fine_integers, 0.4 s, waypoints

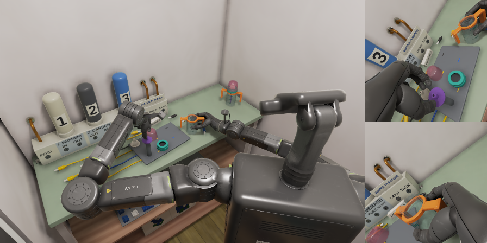R 520 329 918, -19 94 -30, 98 20 0, 51, tips 15 12 124, 21 77 125, 4 78 126, -12 77 121, -28 73 109. L 315 499 1008, 1 0 -100, -98 -17 -1, 28, tips 15 -25 124, 24 -68 125, 6 -68 125, -10 -40 66, -22 -39 60. Base. Camera -383 198 1703, 75 15 -65, 19 -98 -1
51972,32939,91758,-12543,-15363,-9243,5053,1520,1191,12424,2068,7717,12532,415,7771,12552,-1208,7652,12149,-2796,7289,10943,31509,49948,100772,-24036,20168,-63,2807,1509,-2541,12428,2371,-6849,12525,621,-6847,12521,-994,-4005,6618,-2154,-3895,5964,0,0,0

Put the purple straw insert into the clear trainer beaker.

51959,32940,91722,-12549,-15343,-9225,3549,1622,3580,12028,2012,6511,12335,434,6974,12407,-1187,7347,12109,-2789,7272,10942,31458,49953,98656,-24034,20168,-65,2049,1532,-3235,12300,2371,-6527,12407,620,-6527,12403,-994,-4005,6500,-2054,-3895,5964,-9,-14,0
